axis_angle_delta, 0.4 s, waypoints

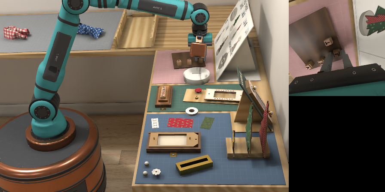R 837 144 832, 1 0 -100, 100 5 1, 29. Camera 983 -1813 1862, -18 83 -53, 98 17 -8

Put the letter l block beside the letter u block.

position: 0.0 0.0 0.0; gripper: 0.0
